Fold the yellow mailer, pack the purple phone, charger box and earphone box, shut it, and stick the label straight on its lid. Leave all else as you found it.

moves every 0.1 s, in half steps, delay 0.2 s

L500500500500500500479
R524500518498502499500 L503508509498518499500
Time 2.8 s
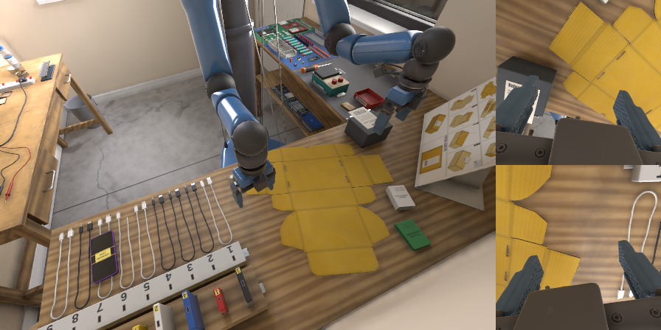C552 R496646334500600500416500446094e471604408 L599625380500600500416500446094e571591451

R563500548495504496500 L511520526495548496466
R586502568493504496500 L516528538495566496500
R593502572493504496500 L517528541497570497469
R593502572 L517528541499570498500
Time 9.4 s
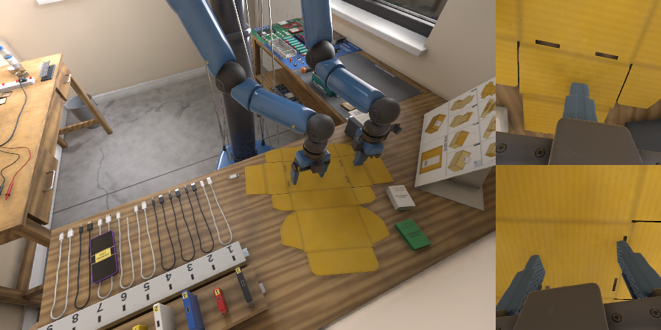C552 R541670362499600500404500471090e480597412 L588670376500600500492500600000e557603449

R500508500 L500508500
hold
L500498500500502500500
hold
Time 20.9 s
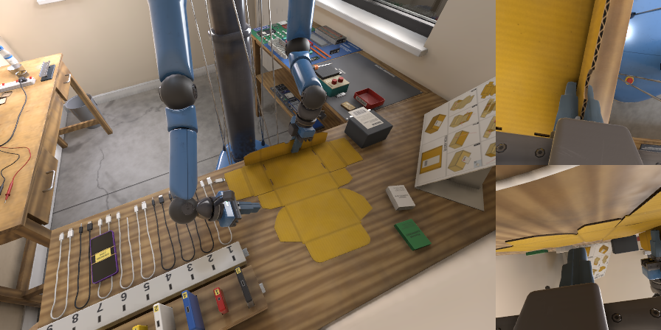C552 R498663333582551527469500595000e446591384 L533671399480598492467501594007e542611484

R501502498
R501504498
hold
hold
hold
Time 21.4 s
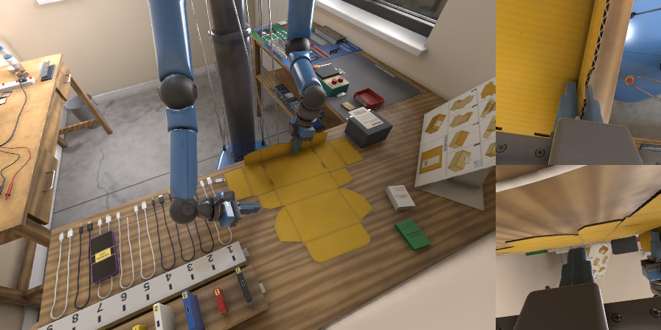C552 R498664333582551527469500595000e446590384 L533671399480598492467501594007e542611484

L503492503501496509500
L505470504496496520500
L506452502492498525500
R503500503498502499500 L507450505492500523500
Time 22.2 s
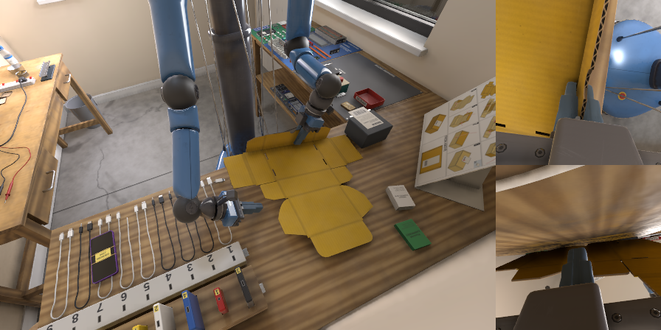C552 R502666335582551525470501595000e448592386 L535661400462592486465501594007e541611487

R573510523500512500500 L500500500501500503500
R548498505500516500500
R522480475500522500500 L500500500
R505462452498524499500 L500504500500500500500
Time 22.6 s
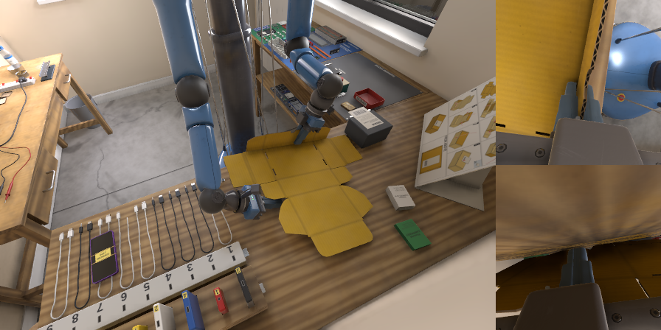C552 R518668339584551518479500598000e453598396 L535661400461591486465500594007e541611487

R497460462493512497500 L498518499504500491500
R499466482487496494500 L496534500508500482500
R501468494485488494500 L494548499509500478500
R502466496482486492500 L494552499509502478500
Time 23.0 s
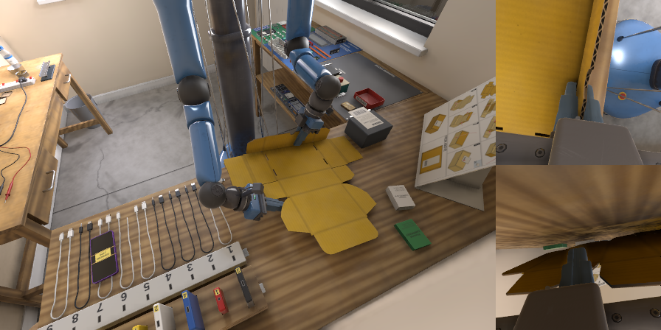C552 R518660332586550509487505599000e452600398 L534664400468594487465501594007e542611486

R500464500475476487500 L496536500508502482500
R499460508467466481500 L495518502507504490500
R500460515459458478500
R499464523454452476500
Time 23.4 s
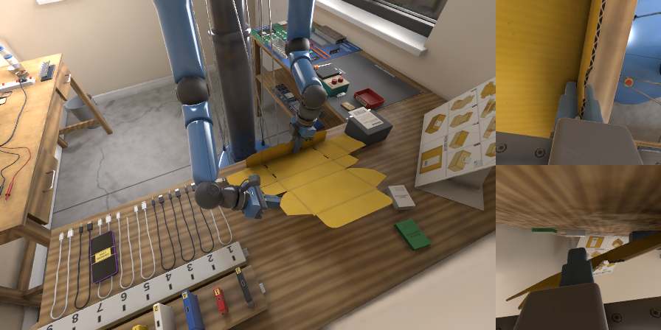C552 R518652332588544515471526592000e452598396 L534671399480598491463501593008e542611484

R496470531447452475500
R497476538443456476500
R495488546443458476500 L498510504503504499500
R494498550442458477500
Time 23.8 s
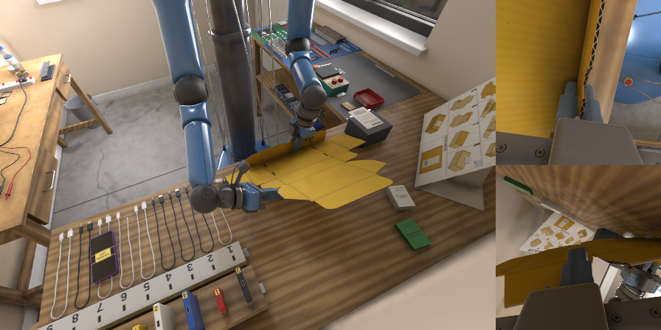C552 R517645338588537530452564560000e451597395 L534671399480598491464501593008e542611484

R494512554440460478500
R495524561440462478500
R498530571442464482500
R501528574449468487500 L500510496497500497500
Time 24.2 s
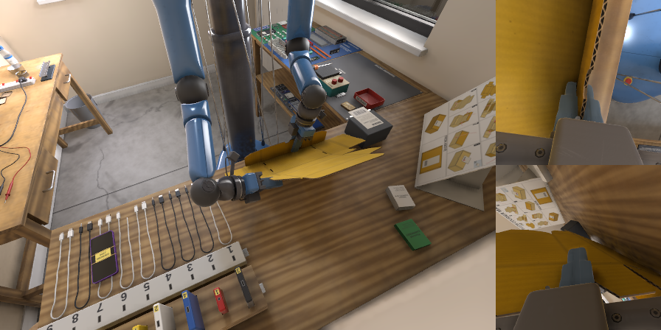C552 R515646347584539537455589510000e451601401 L534671400480598492466500594007e542611484

R503520564468482497500 L498510499485502494500
R503520554487496505500 L497512501474502489500
R496524544496504509500 L497512501468502488500
R494528534499508508500 L497512501472502490500
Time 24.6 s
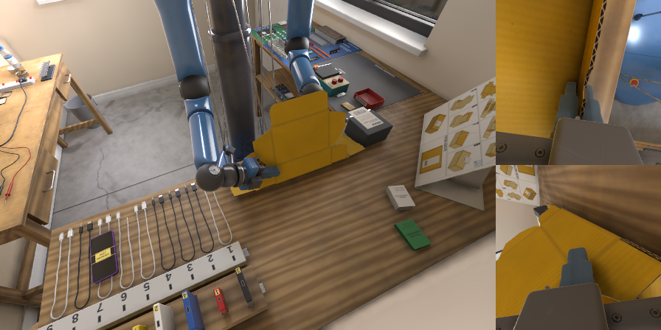C552 R514650360581546537459589480000e449607414 L534671400485597481465513593007e542611491

R495528507499506506500 L498512499489500495500
R497526472501504507500 L500512496507500503500
R495526437501504509500 L501510494523498508500
R486528416499508508500 L501510494530498511500
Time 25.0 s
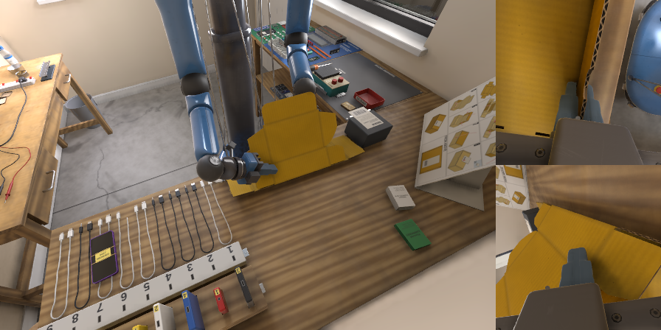C552 R513655361580551532453586480000e448608417 L533671400488595471467523591007e542610496

R477542421498520510500 L502508496528498510500
R470556437495530511500 L501508498523498508500
R466548448483526510500 L500508500514498504500
R464532456475518509500
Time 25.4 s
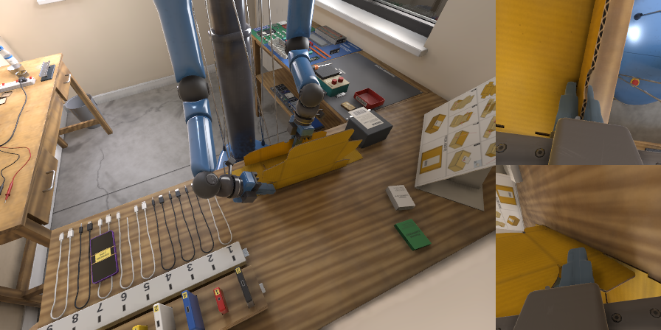C552 R509664345580556520446583485000e449604407 L533671400481598490466502594007e542611485

R476518475480510507500
R491506490
hold
hold
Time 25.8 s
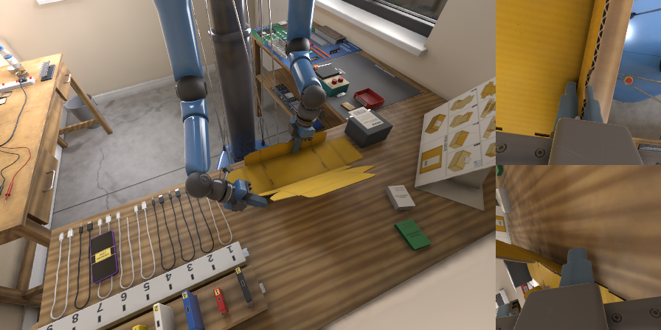C552 R504668339579561506441578479000e447605410 L533671400480598492466501594007e542611484

hold
R496488515503496499500
R492478534504494500500
R497480542
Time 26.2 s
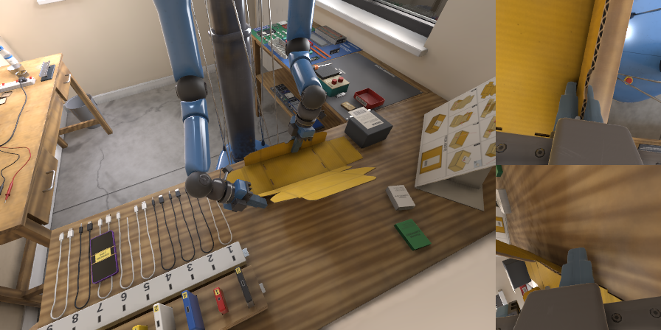C552 R503667340579561507441578479000e447606411 L533671400480598492466501594007e542611484

R504484545500500500500
R516486544498502499500
R525490543498504499500
R530496541496504498500
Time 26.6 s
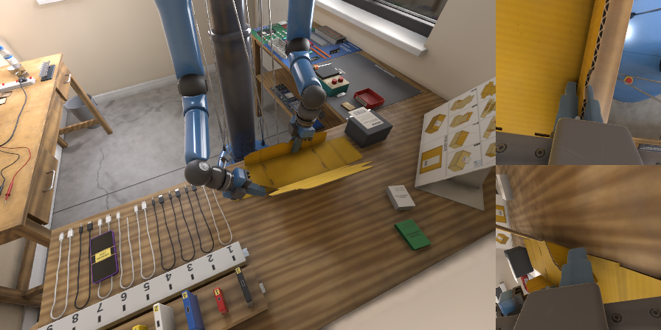C552 R504663350578562507441578479000e446609422 L533671400480598492466501594007e542611484

R532502538496504498500
R533508534496506500500
R534510532494506499500
R538510529494508499500
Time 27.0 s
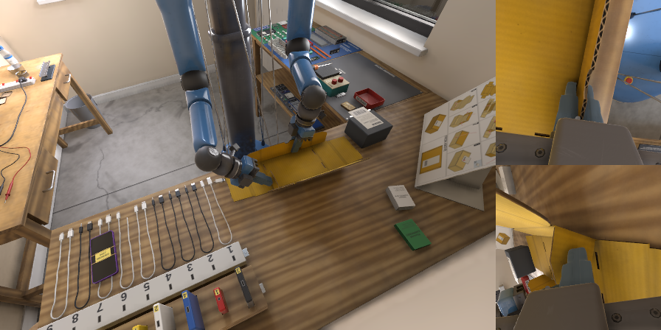C552 R511663358579562502440577479000e445611432 L533671400480598492466501594007e542611484

R541510522494508499500
R545506506494506499500
R547502492494506499500
R536508483496504500500
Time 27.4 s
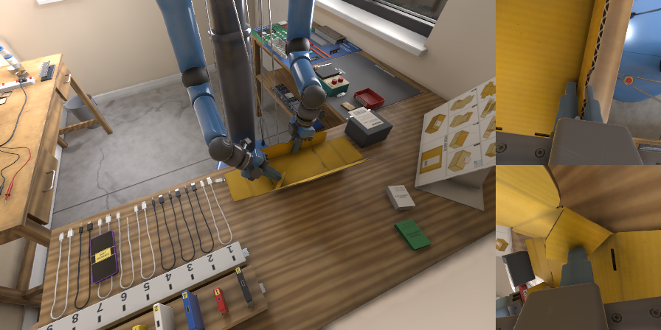C552 R520665363579562495439576478000e444611438 L533671400481598492466501594007e542611484

R517510481
R474488489506494501500 L500508500502500501500
R432462501513484499500
R410450522520478500500
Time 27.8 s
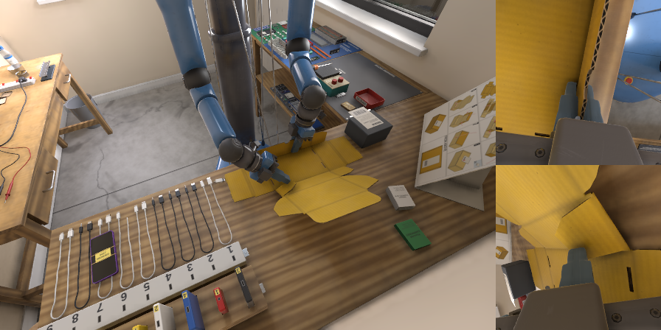C552 R522664360578562495439576478000e446611435 L533671399481598492465501594007e542611484

R408448543523474503500
R408456567522472505500
R411470586520476504500
R421488599512486503500
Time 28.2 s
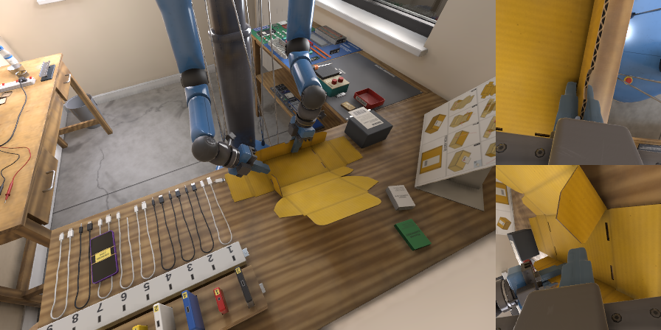C552 R502654369576562518441578479000e444611437 L533671399480598492466501594007e542611484

R436506603
R467538582
R496564546503498499500
R502558505
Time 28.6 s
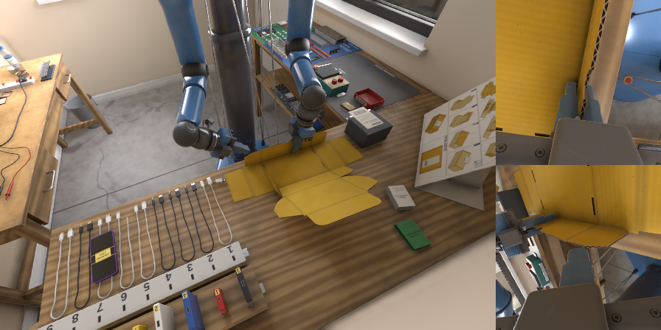C552 R489656389574562525442579479000e442610453 L533671399481598492466501594007e542611484

R498536475
R502524460
R512518457
R525512463499500502500
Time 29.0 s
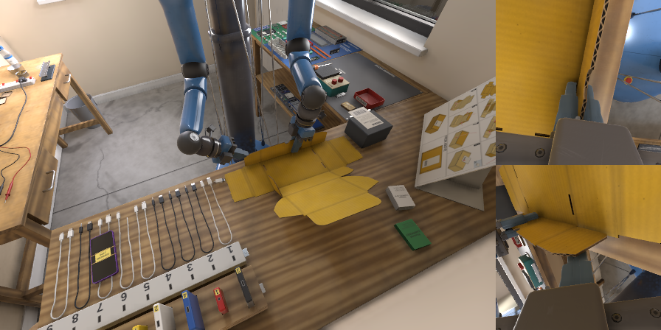C552 R489665386575561527443579480000e443611448 L533671399480598492466500594007e542611484

R533506469
R541504476502498501500
R548502479502496501500
R548500479504496502500
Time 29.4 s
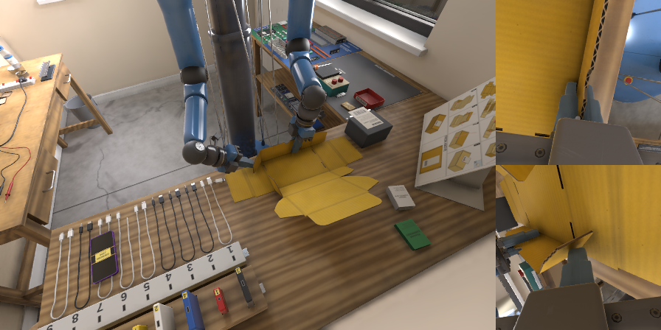C552 R496667379574561528442579479000e443611439 L533671399481598492465501594007e542611484

R545500480506494502500
R544500493507490503500
R543502512507488503500
R535502526507490505500
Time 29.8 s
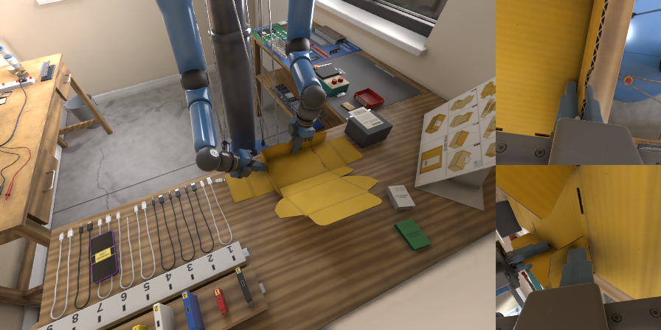C552 R506667376571561534442579479000e446610431 L533671399481598492465501594007e542611484

R526500535505492504500
R519494543504496502500
R509488534
R498488484497506497500
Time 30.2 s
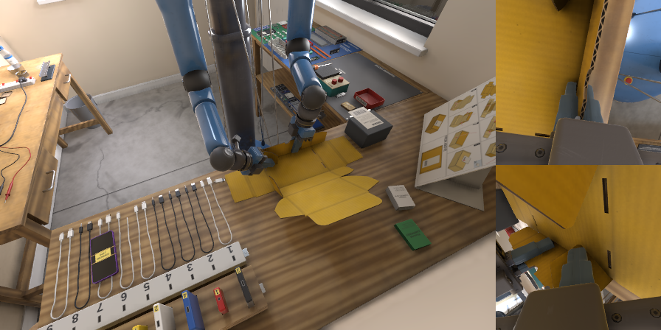C552 R512667383567562541441578479000e446610432 L533671399481598492465501594007e542611484

R486486437490512493500
R459466434479514489500
R433444458467512486500
R412436471462510486500
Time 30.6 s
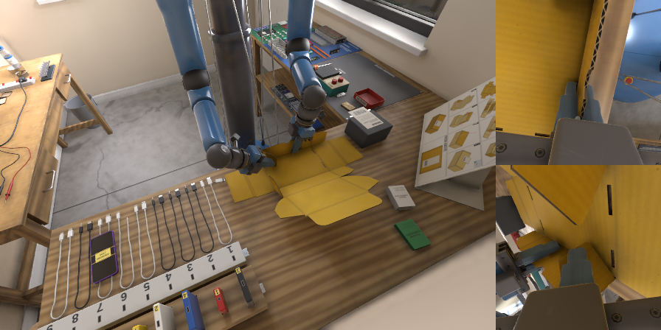C552 R508662375573561531443579476000e445611433 L533671399480598492465500594007e542611484

R400442470464508487500
R386472456477504492500
R379504442491500501500 L499508502
R389518439498500506500
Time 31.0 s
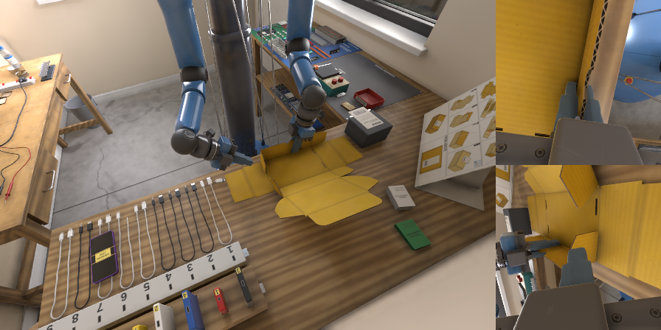C552 R486651368579560511448576460000e443611440 L533671399481598492465501594007e542611484

R408522450
R447514471
R482504490
hold
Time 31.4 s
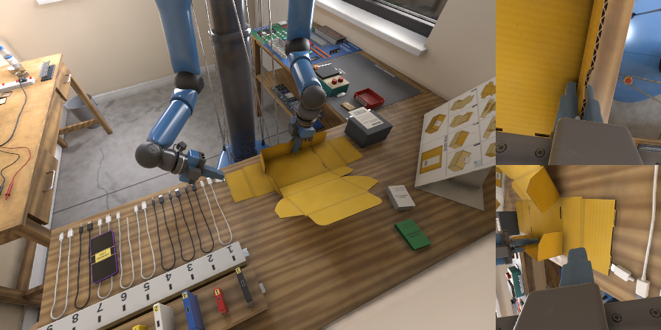C552 R467654357578561510447575460000e440610429 L533671399480598492465501594007e542611484

hold
L503484503497500512500
L507460505493500521500
L507444503491500527500
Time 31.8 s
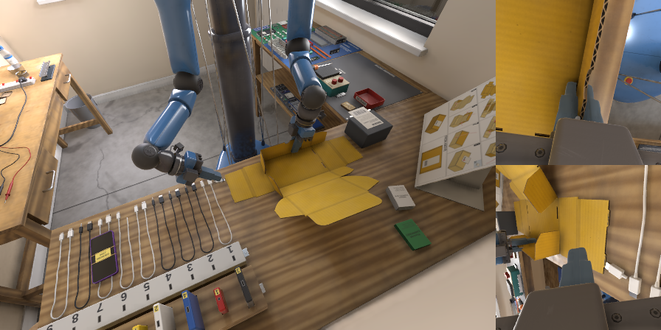C552 R467654357578562510447574460000e439610428 L534670400478597491465500594007e542611485

R505500504 L507448503491500527500
R523504508 L504468502493500517500
R542510509500498500500 L500490500497500507500
R556512511
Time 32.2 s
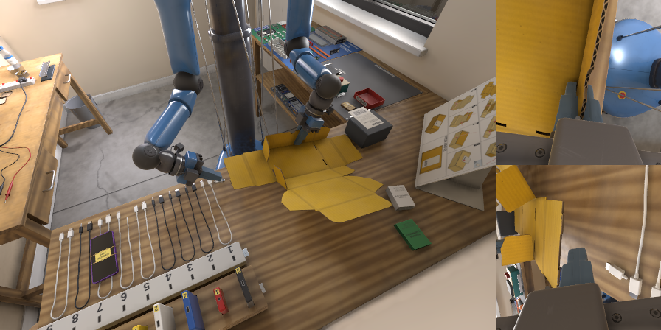C552 R469655358578562510447574459000e440610429 L535660400462591485465501594007e541611487

R561510515500498500500 L498504499502500501500
R548504514 L496520498504500491500
R530496511 L493538497507500483500
R523494512501498498500 L490548493506500481500
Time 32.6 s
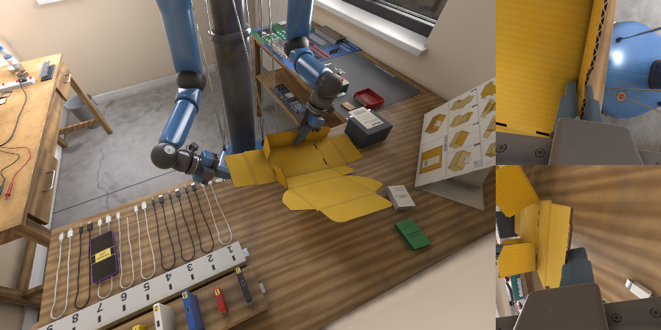C552 R480656360578562511447574459000e442611432 L535662401466593487466500594008e541611487

R521488511 L492550494506500481500
R528476512502498494500 L496534498506500485500
R536466513503498493500 L500516500505500489500
R547462518504498491500
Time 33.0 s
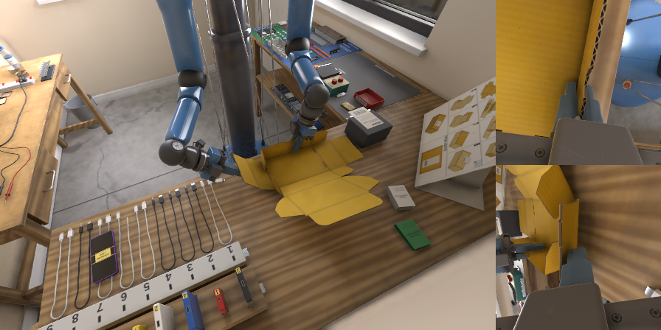C552 R486653363579560513449576459000e443611435 L533671400477597491465501594008e542611485

R552464520505498489500
R557472520503496488500
R550478526503496488500
R501492548502500494500
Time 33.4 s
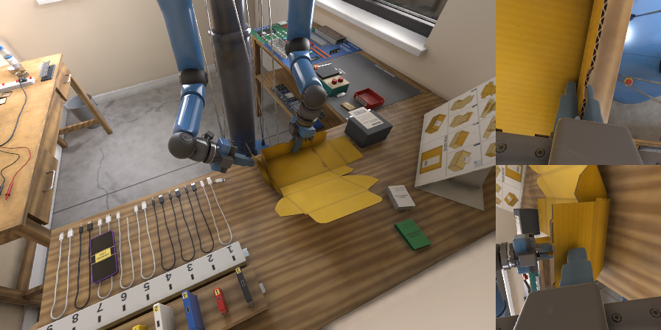C552 R497646367583554516455580460000e443611437 L534671400479597491465501594007e542611484

R452504571499502502510
R438508582496498505508
R450508576492490508517
R484506548477470512500
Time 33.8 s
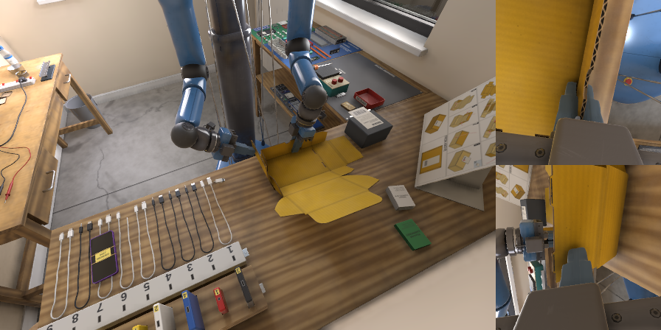C552 R492645381583554516456580459000e443611451 L534671400479598491465501594007e542611484

R518504519462450518525
R543504507456440522500
R554502506456438522500
R555500508456440522500
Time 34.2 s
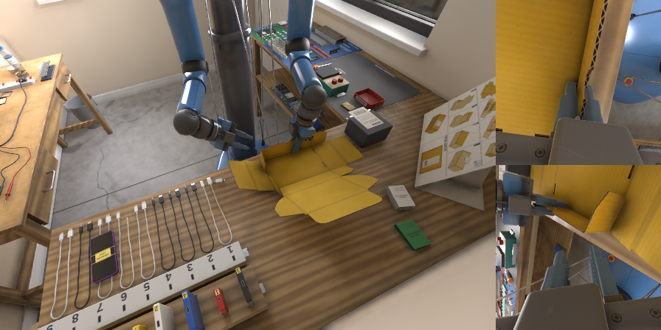C552 R494647388568569525466560428027e441610452 L534671400480598491465501594007e542611484

R555502508454440521505
R555506508455440520500
R555510508456440520500
R549514508456440520500
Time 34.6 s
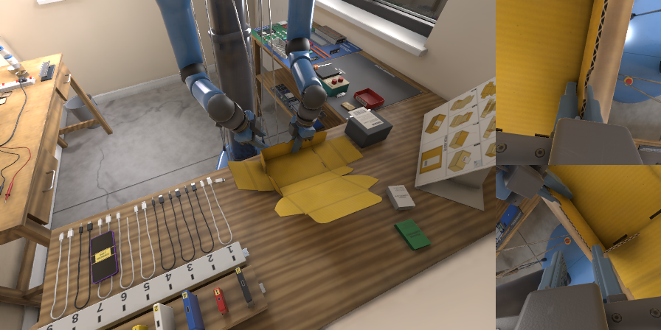C552 R506647391542588523499526404032e441611444 L534671400480598492465501594007e542611484

R536524507457444519500
R518548503473464512500
R504570500489488504488
R499578497
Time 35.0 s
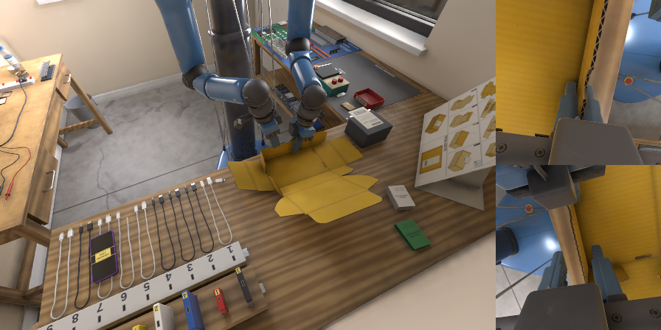C552 R515654392523597509535501406032e444611441 L534671400480598492465501594007e542611484

R499574497501500498483
R498560499
R500542500500502500475
R500522500
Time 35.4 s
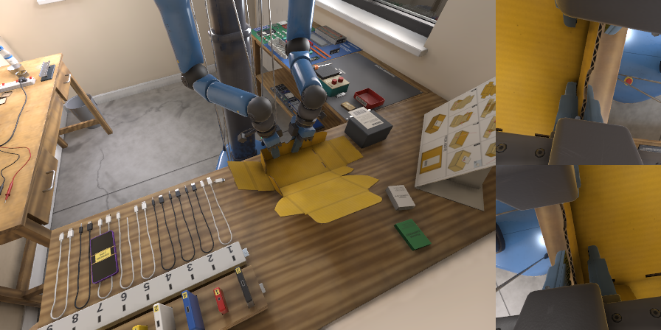C552 R515670392523597509536500407015e443611441 L534671400480598492465501594007e542611484

hold
R501510498502500501500
hold
R501514498
R501516498
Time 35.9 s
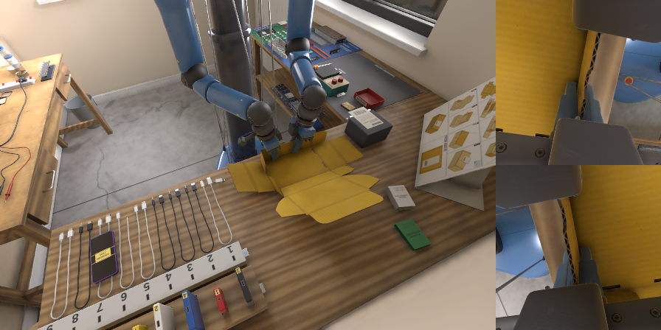C552 R514671392523597508536499407007e443611442 L534671399480598492465501594007e542611484

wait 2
L497504501503502499515
L497500501502502501519
L497492501
L499476502
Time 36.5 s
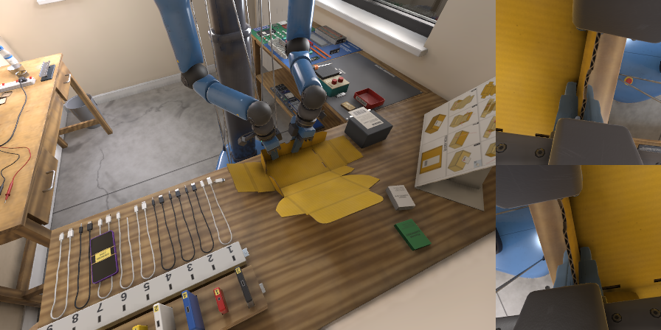C552 R514671392523597508536499407007e443611442 L534671399480598492465501594007e542611483

L507430503499500502500
L517400501499496506496
L529416497503484512500
R498512499 L543446490511468520488
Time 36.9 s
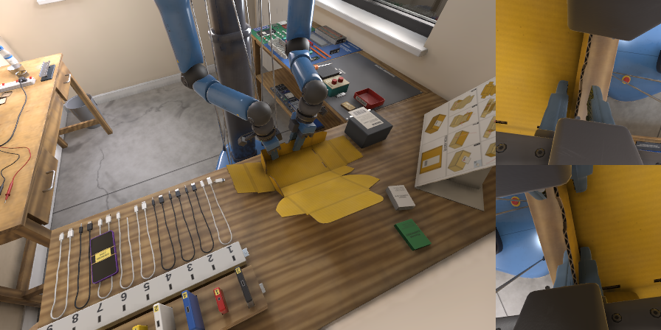C552 R514671392523597508536499407007e443611441 L534661400479597491464501593026e542611484

R493512497 L571470472519450528500
R483510493 L597484452523438534495
R478510491 L611492439524432534500
R479510493 L612496433524432534500
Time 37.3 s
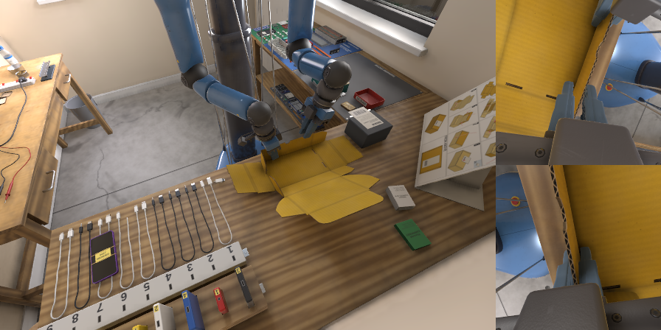C552 R514671391522597508536499407007e443611442 L547650396465593492440484578009e546610473

R484512497 L602502429524432534500
R491516501 L591512426524432534492
L583524424523432534500
L575534426523434532500
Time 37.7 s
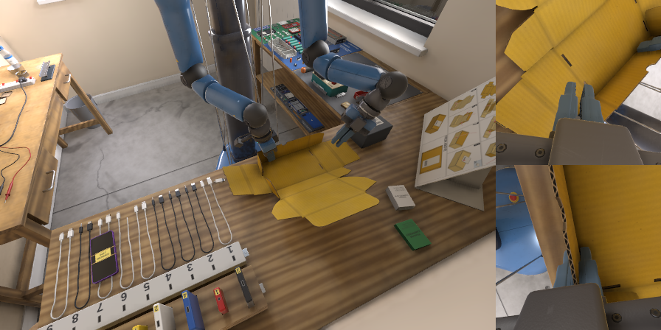C552 R511671390522597508536499407007e442611442 L571650382446583485419452533002e561604455

L557542439522438531500
L533548460519444528500
L508558477511464516500
L490564487
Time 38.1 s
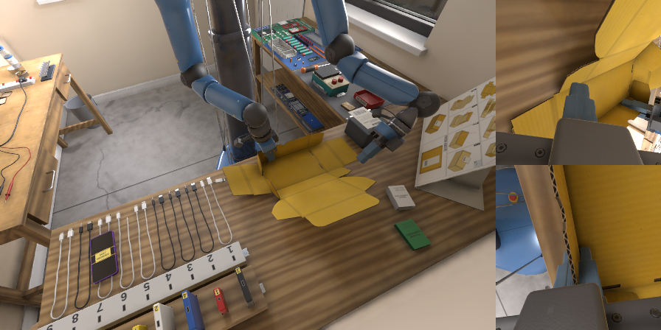C552 R511671390522597508536499407007e442611443 L586657368436571469430430485000e574596445

L475548487501498498500
L465524485
L463506495494496504500
L466494509489494510500
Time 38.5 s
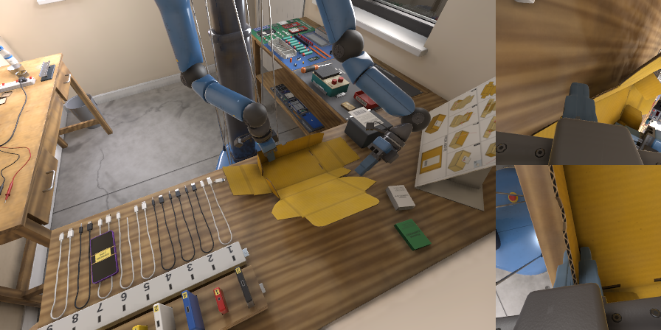C552 R511671390522597507536499407007e442611443 L583668365437569465435428475000e575594442

L464486524490492509500
L461480529491494505500
L460478528494496504500
L458480521497496501500
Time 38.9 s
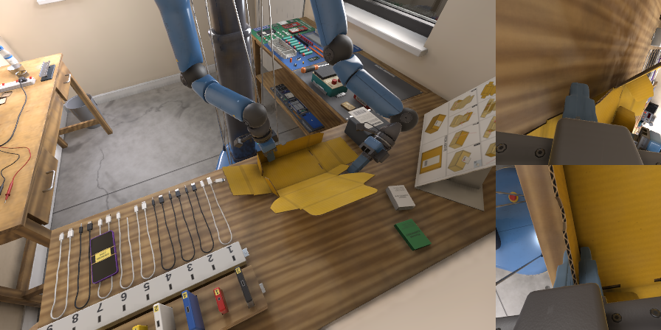C552 R511671390522597507536499407007e442611443 L576666368435563457440423477000e566602453

L452486514498496499500
L450492509496496498500
L448498504496496498500
L447502501496496498500
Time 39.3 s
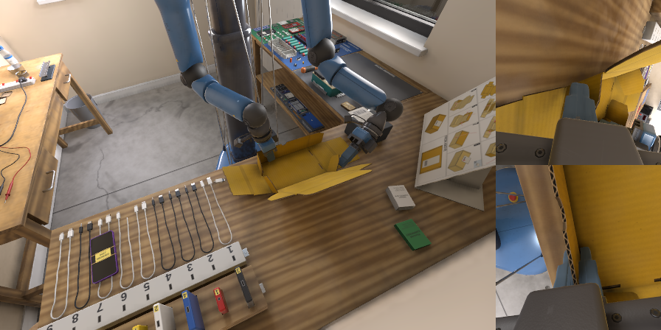C552 R511671390522597507536499407007e442611443 L567662372437562453441422477000e557607463

L449508498495494496500
L450512494495492496500
L450510485495492496500
L455508474495492496500
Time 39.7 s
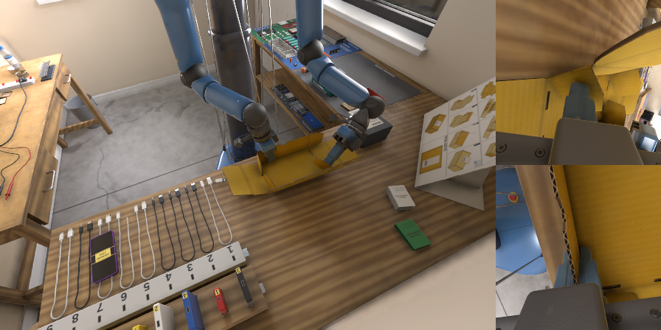C552 R511671390522597507536499407007e442611443 L556662373441562448440423477000e550610471

L469518471493492495500
L486524472493494495500
L518500493502502501500
L549466519511514509500
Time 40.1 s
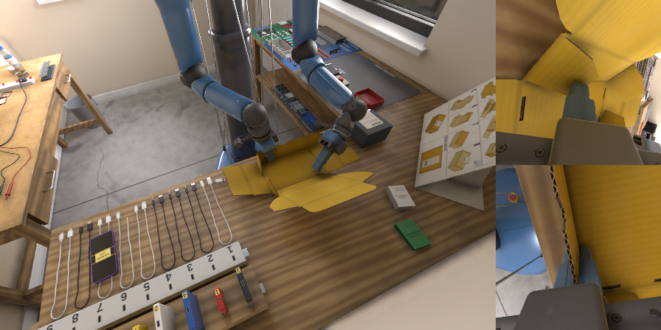C552 R511671390522597507536499407007e442611443 L547665368447561442439425477000e547610472

L557450544514522513500
L548450566517524512500
L528456597519526511500
L509462626519526511500
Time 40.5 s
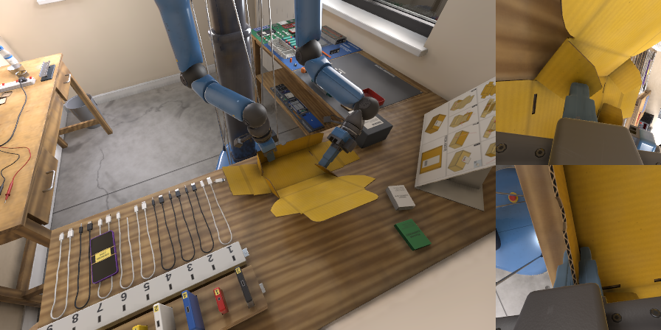C552 R511671390522597508536499407007e442611443 L557658374437561453441422478000e552609468

L496478642514520508500
L487496638507510503500
L476520607504504502500
L471540568
